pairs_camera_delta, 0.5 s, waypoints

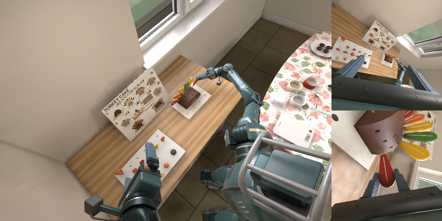R 235 -233 1269, -90 21 38, -40 -8 -91, 38. L -70 142 457, -15 -35 93, 48 -84 -24, 110. Base. Camera 1114, -8 -47 -88

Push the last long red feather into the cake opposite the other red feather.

R: position x=-7 y=+10 z=+3 rotation rx=+0.0 ry=+0.0 rz=+0.0 grip=-6 | L: position x=+0 y=+0 z=+0 | base forward=+0 left=+0 turn_left=+0.0
